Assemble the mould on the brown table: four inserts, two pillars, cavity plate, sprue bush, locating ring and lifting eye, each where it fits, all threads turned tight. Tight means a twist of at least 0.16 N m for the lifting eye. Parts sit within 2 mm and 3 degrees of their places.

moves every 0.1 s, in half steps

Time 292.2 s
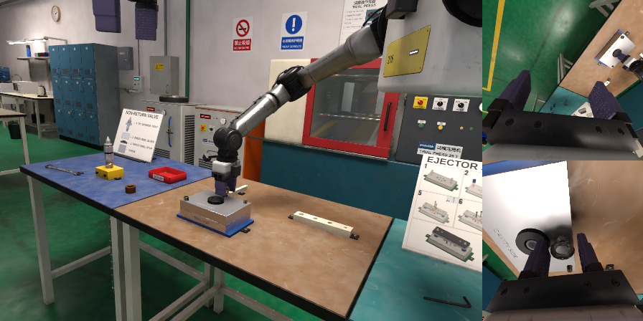C514 R491589489500600500544500590046e547495525 L452482385497600505524496597094e491437310

R500500500500384500460e486482498
R500500500500396500460
R500498500500460500500
R500500500500534500461
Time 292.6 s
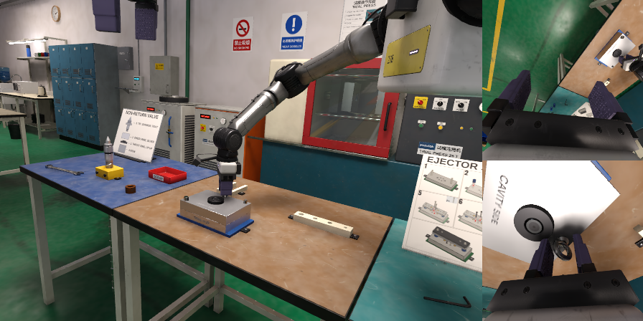C514 R491589489500600500483500598030e545492525 L451482385497600505524496597094e491437310

R502500500500584500500
R500500500500604500500
R500500500500612500500e510512501
R500502500500612500500
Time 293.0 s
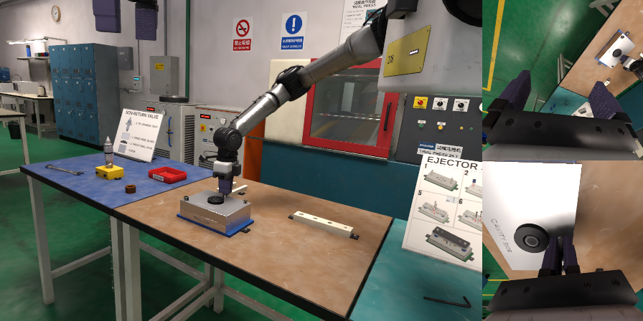C514 R491588489500600500548500588008e547495525 L452482385497600505524496597094e491437310

R500502500500612500500
R500502500500612500500
R500502500500612500500e508512499
R500502500500612500500
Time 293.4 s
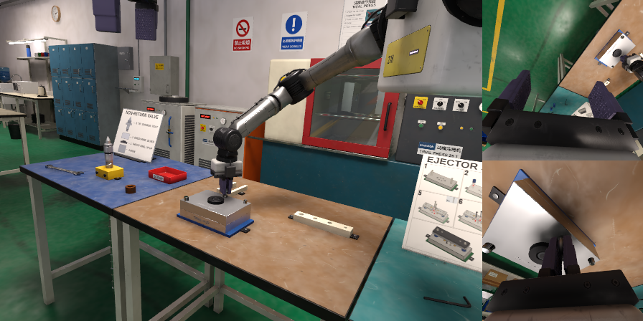C514 R491589489500600500596500527008e549498525 L452482385497600505524496597094e491437310

R500502500500612500500
R500502500500612500500
R500502500500612500500e508512499
R500502500500612500500
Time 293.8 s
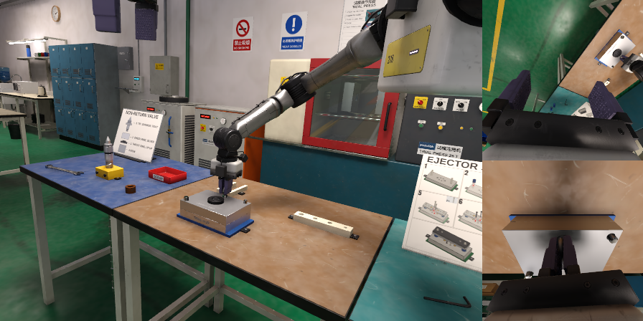C514 R491589489500600500587500450008e551501525 L452482385497600505524496597094e491437310

R500502500500612500500
R500502500500612500500
R500502500500612500500
R500502500500610500500e508514497
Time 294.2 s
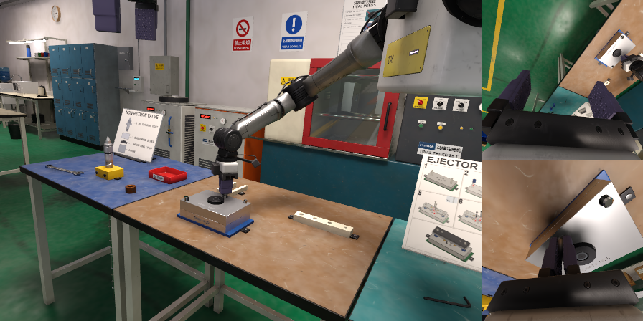C514 R491589489500600500525500403008e554504525 L452482385497600505524496597094e491437310

R500502500500610500500
R500502500500612500500
R500502500500612500500
R500502500500612500500
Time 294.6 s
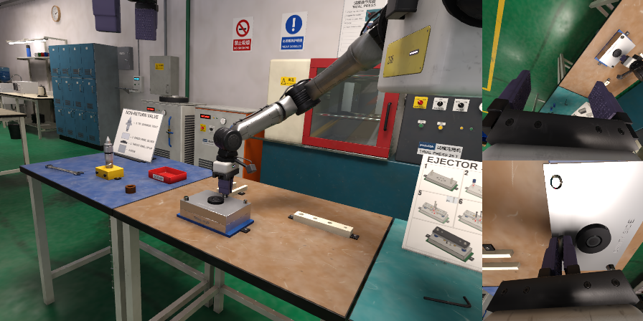C514 R491589489500600500448500414008e556508524 L452482385497600505524496597094e491437310

R500502500500612500500e509514493
R500502500500612500500
R500502500500612500500
R500502500500612500500
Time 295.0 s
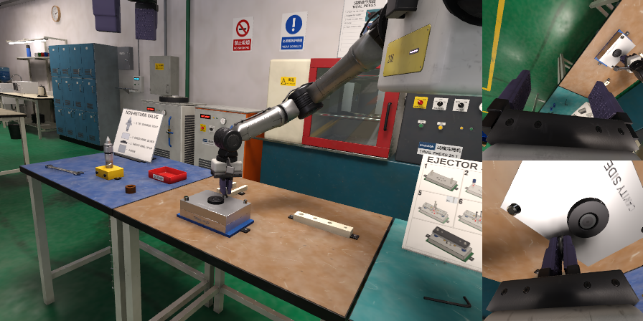C514 R491589489500600500403500477008e559511522 L452482385497600505524496597094e491437310

R500502500500612500500e511518493
R500502500500610500500
R500502500500612500500
R500500500500604500500
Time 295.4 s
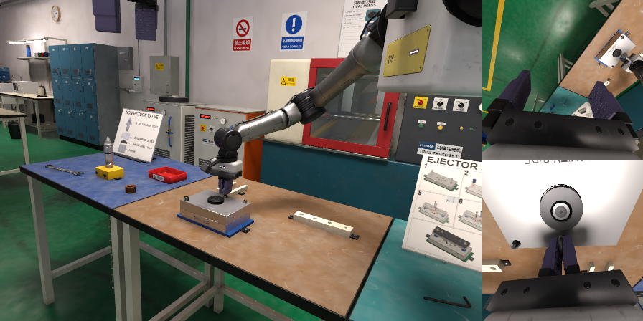C514 R491589489500600500415500553008e561515521 L452482385497600505524496597094e491437310

R500500500500568500500
R500500500500528500500
hold
hold
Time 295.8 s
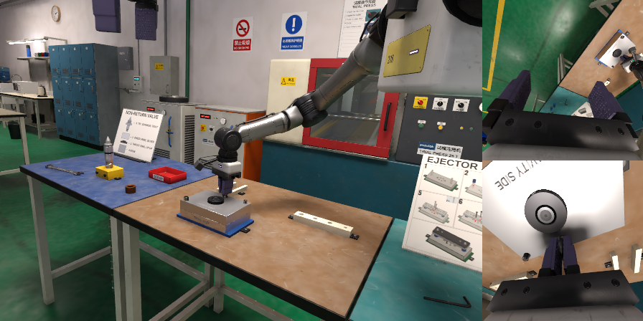C514 R491589489500600500435500576008e563517520 L452482385497600505524496597094e491437310

R500500500500496500538
R500500500500486500500
R500500500500448500500e489484509
R500500500500408500500
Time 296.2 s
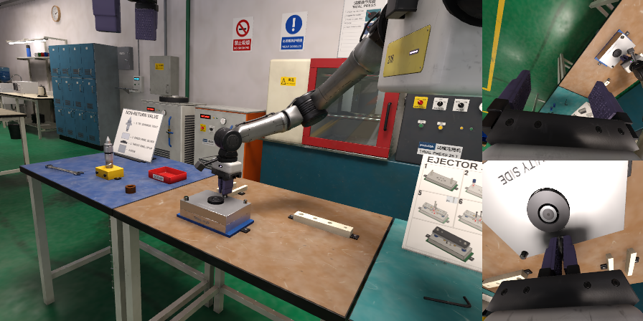C514 R491589489500600500424500566008e562516520 L452482385497600505524496597094e491437310

R500500500500388500500
R500500500500384500500
R500500500500382500500
R500500500500384500500e483476508
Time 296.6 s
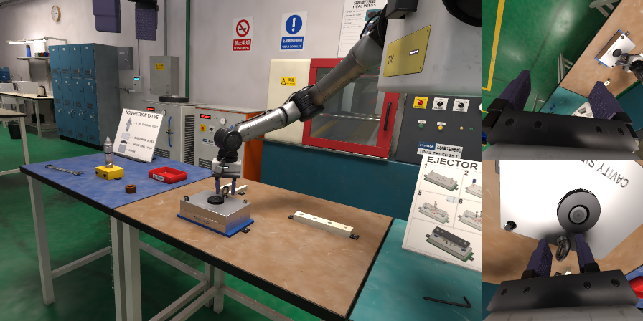C514 R491589489500600500401500490044e559512522 L452482385497600505524496597094e491437310

R500500500500384498500
R498500500500384498500
R500500500498384500500
R502500500498384500500
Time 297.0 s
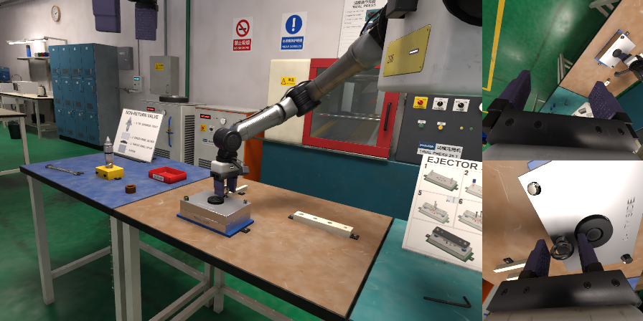C514 R491589488500600500440500420046e557508523 L452482385497600505524496597094e491437310

R500498502500382500500e485478506
R498500500500384500500
R498500500500384500500
R502500500500384500500
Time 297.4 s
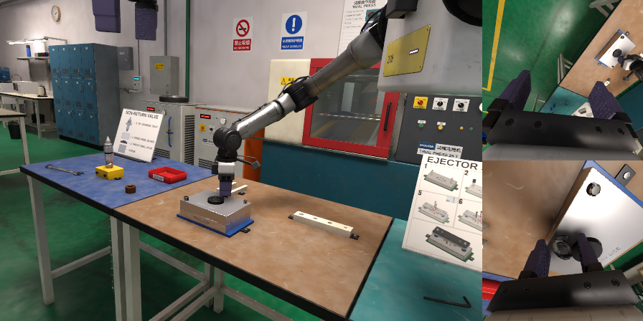C514 R491589489500600500519500402046e554504524 L451482385497600505524496597094e491437310

R502500500500382500500e485480504
R500500500500384500500
R498500500500382500500
R500500498500384500500
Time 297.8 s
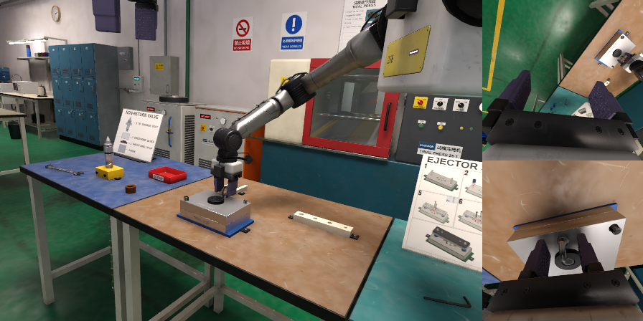C514 R491589489500600500586500448046e551501525 L451482385497600505524496597094e491437310

R500500498498384500500
R500500500500382500500e486482500
R500498500500382500500
R500498500500384500500
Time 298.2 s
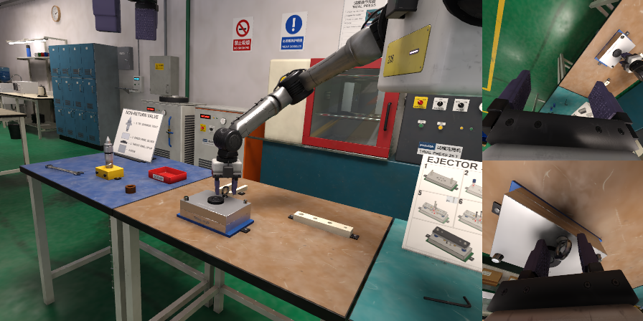C514 R491589489500600500596500528046e549497525 L452482385497600505524496597094e491437310

R500500500500384500500
R500500500500384500500
R498500500500384500500e484482498
R500500500500382500460
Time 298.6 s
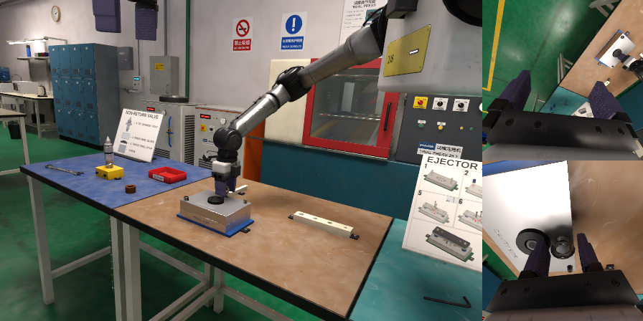C514 R491589489500600500544500590046e547495525 L452482385497600505524496597094e491437310

R500500502500384500460
R502500500500396500460
R500500500500460500500
R500500500500534500464
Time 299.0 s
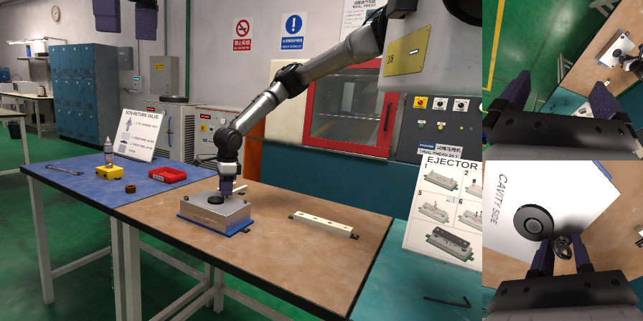C514 R491589489500600500482500598027e545493525 L452482385497600505524496597094e491437310

R500500500500584500500
R500502500500604500500e508510501
R500500500500612500500
R500500500500614500500
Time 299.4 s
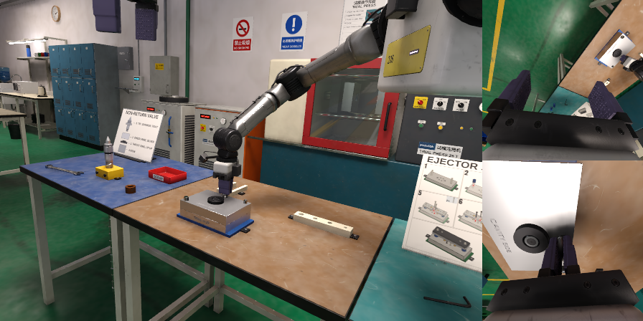C514 R491589489500600500547500588008e547495525 L452482385497600505524496597094e491437310

R500500500500614500500
R500500500500612500500e508512499
R500500500500612500500
R500500500500612500500
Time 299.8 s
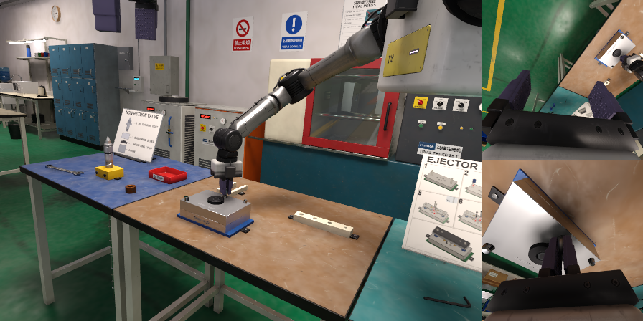C514 R491589489500600500596500527008e549498525 L452482385497600505524496597094e491437310

R500500500500612500500
R500500500500612500500e508512499
R500500500500612500500
R500500500500612500500
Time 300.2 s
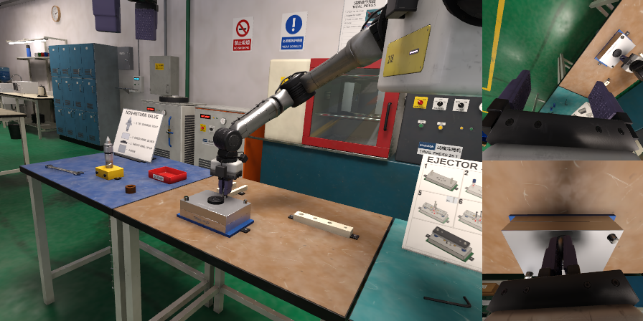C514 R491589489500600500587500450008e551501525 L452482385497600505524496597094e491437310

R500500500500612500500
R500500500500612500500e508514497
R500500500500612500500
R500500500500612500500
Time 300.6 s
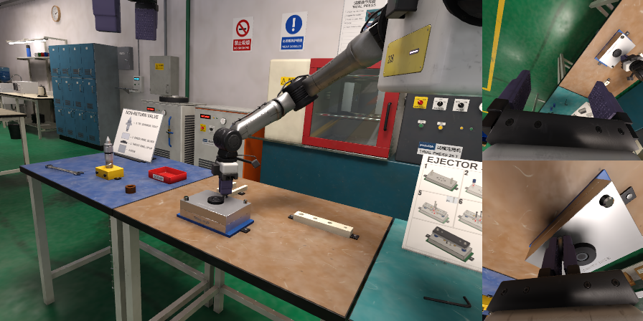C514 R491589489500600500525500403008e554504524 L452482385497600505524496597094e491437310

R500500500500612500500
R500500500500612500500e508514497
R500500500500612500500
R500500498500612500500
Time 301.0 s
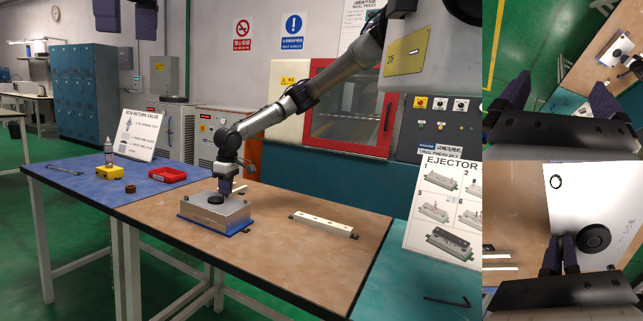C514 R491589489500600500448500415008e556507524 L452482385497600505524496597094e491437310

R500500498500612500500
R500500498500610500500e511516493
R500500498500610500500
R500500498500612500500
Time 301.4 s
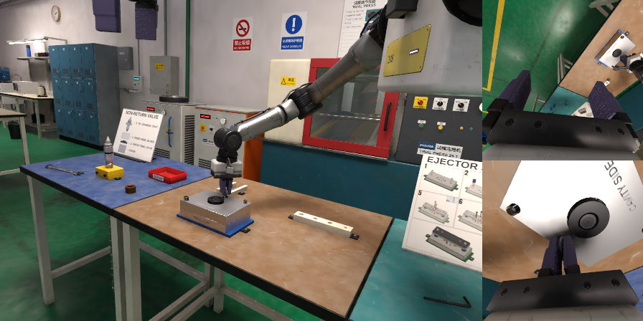C514 R491589489500600500403500477008e559511522 L452482385497600505524496597094e491437310

R500500498500612500500e511518493
R500500498500612500500
R500500498500612500500
R500500498500606500500
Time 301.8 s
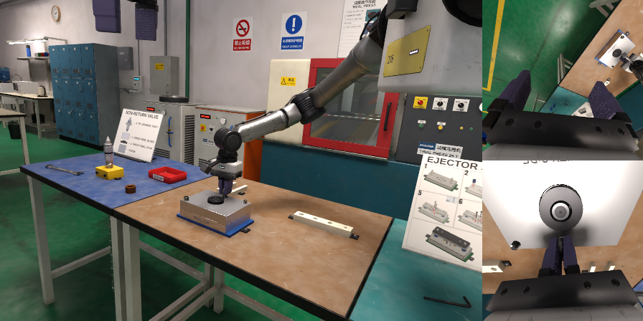C514 R491589489500600500416500554008e561515520 L452482385497600505524496597094e491437310

R500500498500568500500
hold
hold
hold
hold
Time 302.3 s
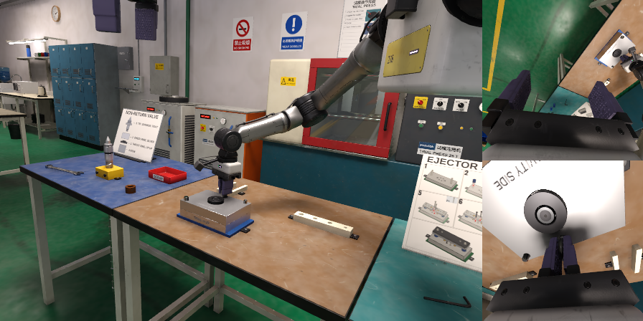C514 R491589489500600500435500576008e563517519 L452482385497600505524496597094e491437310

R500500500500496500538
R500500500500488500500e494492503
R500500498500454500500
R500500498500418500500
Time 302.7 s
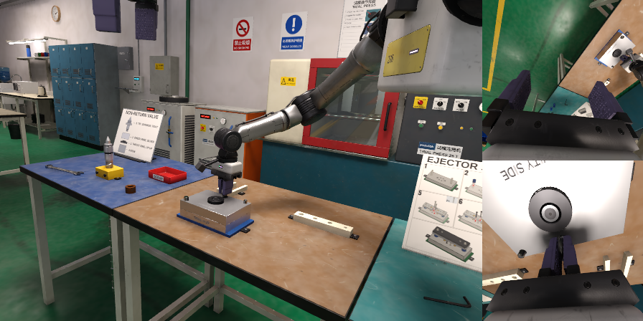C514 R491589489500600500421500561009e562516520 L452482385497600505524496597094e491437310

R500500498500400500500
R500500502500398500500
R498500502500396500500e485478510
R500500502500396500500
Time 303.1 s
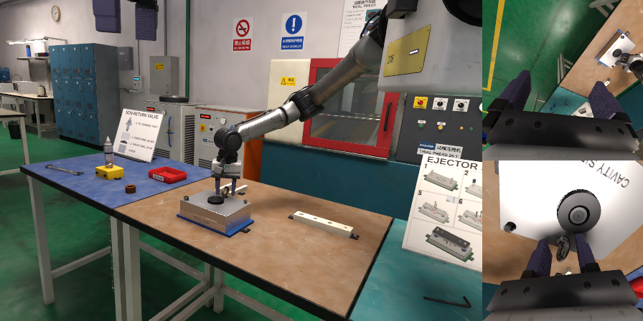C514 R491589489500600500400500492045e560512522 L452482385497600505524496597094e491437310

R500500500500396500500
R500500500500396498500
R500500500500398498500
R498498500500396500500e485478506
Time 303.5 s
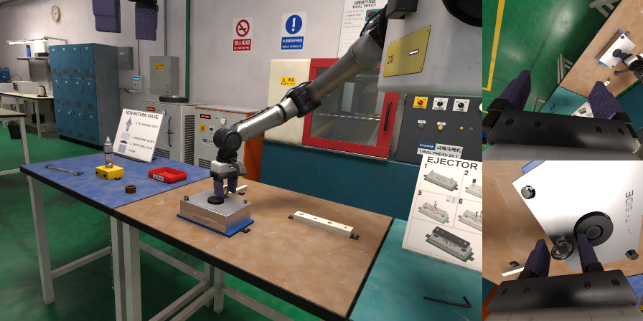C514 R491589489500600500432500427046e557509523 L452482385497600505524496597094e491437310

R500500500498396500500
R500500502498396500460
R500500500500396500460
R502500500500408500460
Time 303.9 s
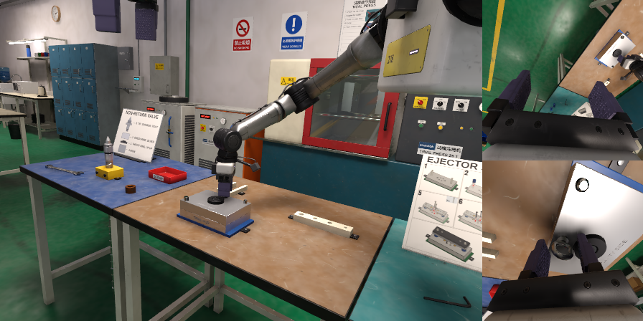C514 R491589489500600500499500400044e555506524 L452482385497600505524496597094e491437310

R500500500500464500500
R500500500500528500460e500500500
R500500498500572500500
R500500500500590500500
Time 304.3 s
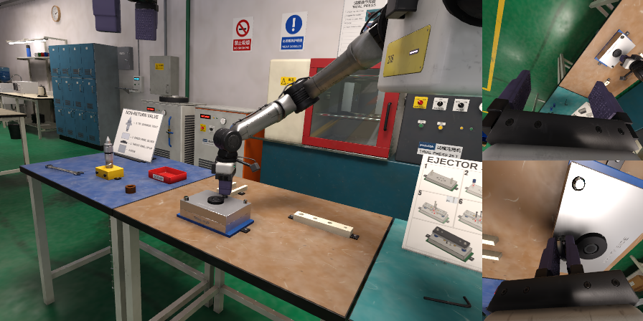C514 R491589489500600500477500403009e555505524 L452482385497600505524496597094e491437310

R500502500500596500500
R500500500500592500500
R500500500500558500500
R500500500500524500500
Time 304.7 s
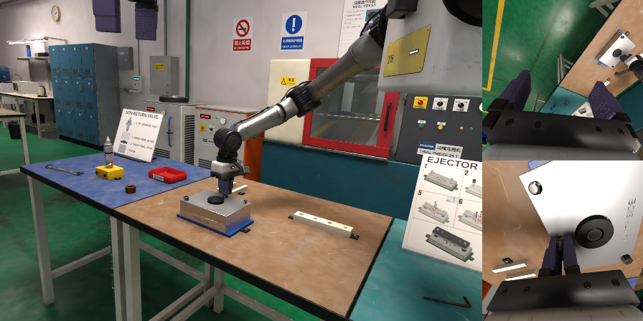C514 R491589489500600500432500426008e557509523 L452482385497600505524496597094e491437310

hold
hold
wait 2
R500500500500526500500e498498500
R500500500500556500500
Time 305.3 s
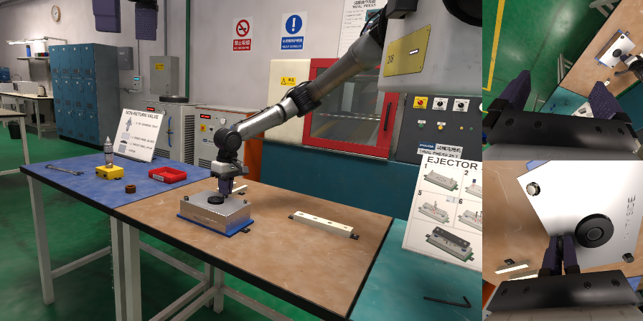C514 R491589489500600500427500431008e557509523 L452482385497600505524496597094e491437310

R500500500500580500500
R500500500500590500500
R500500500500596500500
R500500500500594500500e507514495
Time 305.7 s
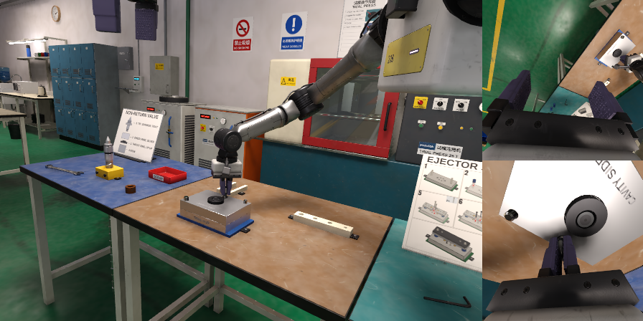C514 R491589489500600500401500486008e559512522 L452482385497600505524496597094e491437310

R500500500500572500500
R500500500500548500500
R500500500500534500500
R500500500500532500500
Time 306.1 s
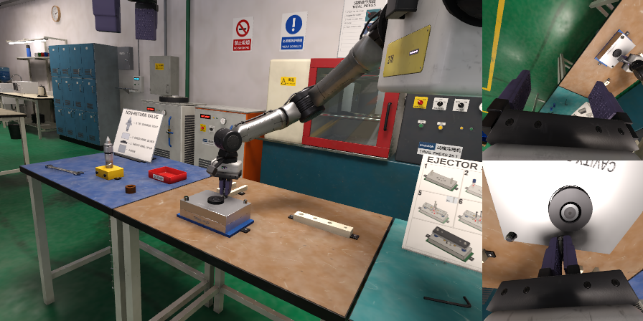C514 R491589489500600500403500526008e560513521 L452482385497600505524496597094e491437310

R500500500500532500500
R500500500500530500500
R500500500500524500500
R500500500500518500500
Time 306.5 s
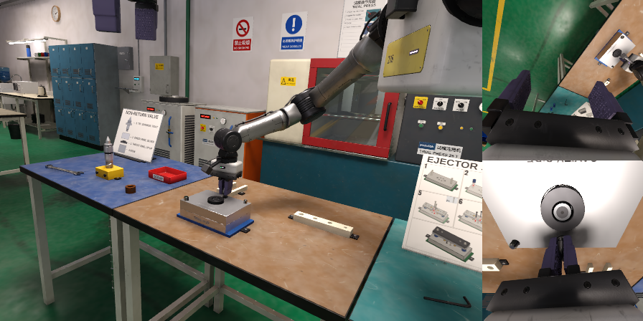C514 R491589489500600500409500542008e561515521 L452482385497600505524496597094e491437310

R500500500500498500500
hold
hold
hold
hold
